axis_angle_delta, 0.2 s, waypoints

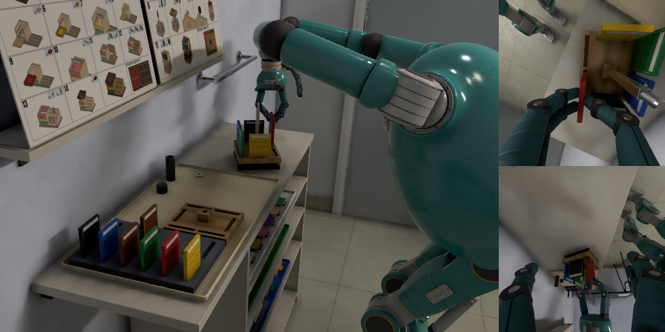R 619 -221 173, -14 55 -82, -97 -23 1, 126, tips 0 -75 146, 12 74 147, -12 74 147. L 544 -37 140, -5 -5 -100, 78 62 -7, 3, tips 0 10 145, 12 -9 147, -12 -10 146. Base. Camera -140 1273 611, 46 -79 -40, -86 -51 3

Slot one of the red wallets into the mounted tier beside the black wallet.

right position: 0.0 0.0 0.0; rotation: -0.40 -0.91 -0.06 0.1
left position: 0.0 0.0 -0.2; rotation: 0.60 0.37 0.71 0.7; gripper: 0.0; thumb: 0.0 -1.4 -0.6; index: 0.0 1.3 -0.5; middle: 0.0 1.1 -0.4
base: 0.0 0.0 0.0
